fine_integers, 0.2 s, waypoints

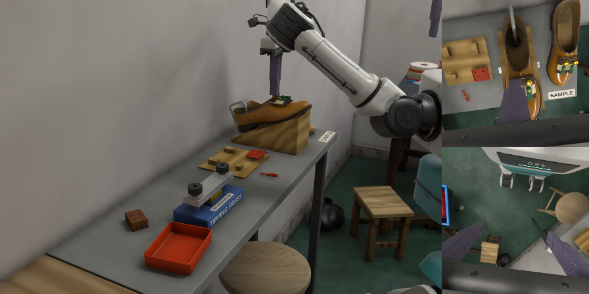R 302 -35 364, 0 0 -100, 0 100 0, 128. L 441 426 179, 1 0 -100, 81 -59 1, 0. Base. Camera -880 745 570, 91 -11 -39, -12 -99 0
30209,-3474,36439,20,31404,37,12800,44093,42558,17889,28012,14188,135,0,0,0,0

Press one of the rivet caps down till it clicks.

30318,-3373,36481,14,31417,17,12800,45544,41567,18330,27985,14300,118,27,-13,1,2
